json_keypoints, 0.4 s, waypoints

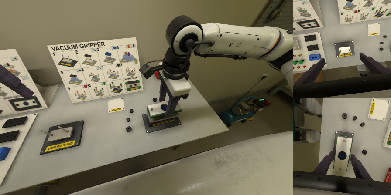R 346 -148 950, -1 0 -100, 100 -1 -1, 64. L 401 331 1083, 0 0 -100, 0 -100 0, 128. Base. Head -14 51. Camera 144 -19 1287, 61 -15 -78, -24 -97 0
{"right": {"points": [347.1, -148.4, 1069.6, 304.4, -148.1, 949.8, 388.3, -148.6, 949.3]}, "left": {"points": [400.8, 330.7, 1203.2, 400.8, 256.7, 1083.2, 400.8, 404.7, 1083.2]}, "base": [0.0, 0.0, 0.000], "head": [-0.247, 0.890]}

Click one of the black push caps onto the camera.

{"right": {"points": [353.5, -122.4, 1108.6, 326.0, -122.1, 988.7, 379.8, -122.4, 988.5]}, "left": {"points": [400.7, 330.7, 1203.3, 400.7, 256.7, 1083.3, 400.7, 404.7, 1083.3]}, "head": [-0.247, 0.887]}
